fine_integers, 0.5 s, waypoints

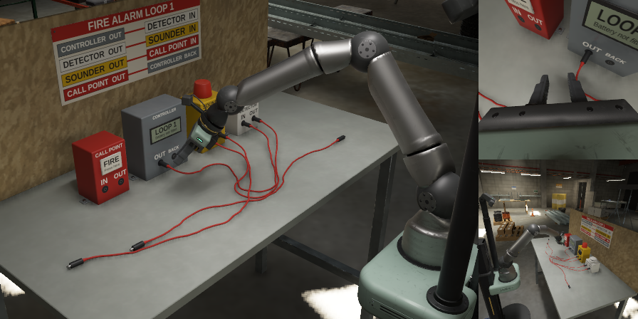R 680 237 104, 52 35 -78, 56 -83 0, 32. Camera -378 1215 857, 58 -67 -47, -76 -66 0
68025,23706,10417,-26675,-8185,-9447,3209

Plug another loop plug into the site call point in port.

64617,42958,10456,-23257,-12639,-9000,3209
